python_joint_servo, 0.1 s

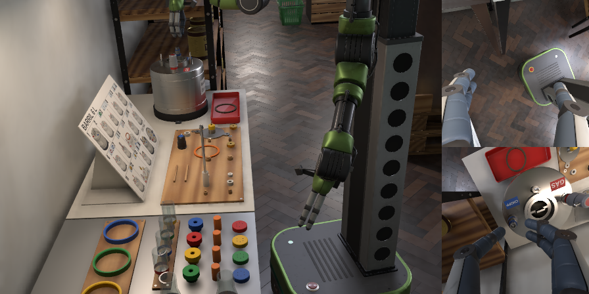R joints 33 23 85 -37 -102 -106, 487 -554 310, 2 6 -100, 46 88 7, 32, tips 0 -25 145, 12 24 146, -12 24 146. L joints 58 -5 64 15 -107 -8, 240 339 12, 21 -27 -94, -52 -84 12, 126, tips 0 75 145, 12 -74 147, -12 -74 147. Torso joints 817. Base. Camera 670 1498 868, -14 -87 -47, -98 19 -6
right.servo_j([0.581, 0.397, 1.491, -0.644, -1.773, -1.843])
right.gripper.move(0.032)
right.move_thumb(0.000, -0.025, 0.145)
right.move_index(0.012, 0.024, 0.146)
right.move_middle(-0.012, 0.024, 0.146)
left.servo_j([1.014, -0.082, 1.112, 0.262, -1.867, -0.139])
left.gripper.move(0.126)
left.move_thumb(0.000, 0.075, 0.145)
left.move_index(0.012, -0.074, 0.147)
left.move_middle(-0.012, -0.074, 0.147)
torso.move(0.817)
base.move(0.000, 0.000, 0.000)

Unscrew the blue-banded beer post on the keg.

right.servo_j([0.589, 0.451, 1.289, -0.637, -1.727, -1.635])
right.gripper.move(0.033)
right.move_thumb(0.000, -0.026, 0.146)
left.servo_j([1.015, -0.083, 1.112, 0.261, -1.867, -0.140])
